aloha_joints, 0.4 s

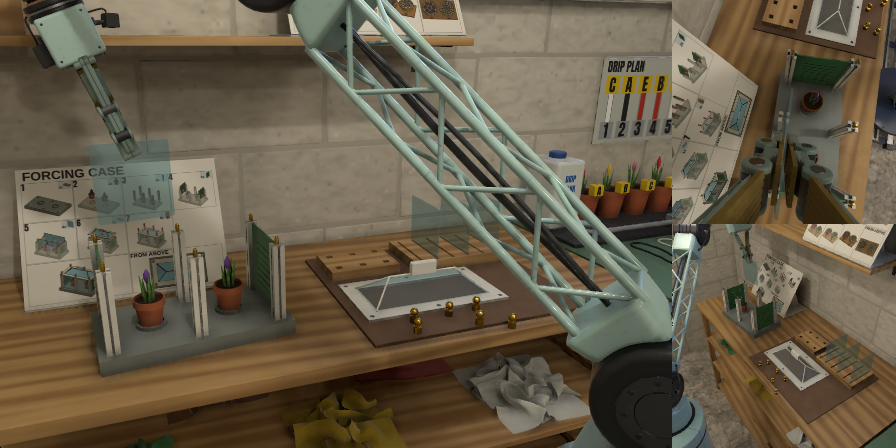R joints -3 43 48 -17 102 126, 908 -49 353, -20 -29 -93, -83 56 0, 2. Torso joints 17. Camera 74 658 550, 47 -83 -32, -87 -49 1
[-0.053, 0.748, 0.838, -0.292, 1.772, 2.193, 0.01, 0.017]

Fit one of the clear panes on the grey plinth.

[-0.051, 0.746, 0.871, -0.281, 1.734, 2.198, 0.00, 0.018]
